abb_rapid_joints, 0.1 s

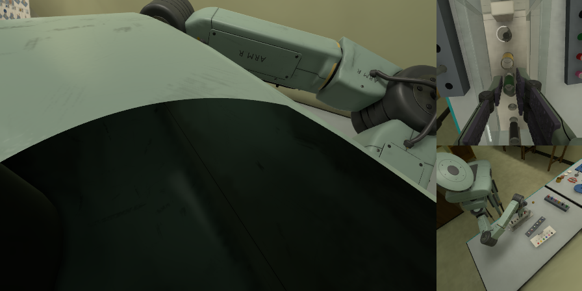R joints -17 108 -69 115 -64 100 23, 297 390 124, 0 0 -100, 90 43 0, 20. Torso joints 609. Base. Head 60 49. Camera 195 67 476, 33 57 -76, 87 -50 0
MoveAbsJ [-17.5,107.9,-68.9,115.4,-64.4,100.2,22.8], vmax, fine, tool0;
g_MoveTo 20.4;
Set_torso [609.4];
Set_base [0.0,0.0,0.0];
Set_head [60.0,49.1];

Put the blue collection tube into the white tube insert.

Set_base [-0.1,0.1,0.0];
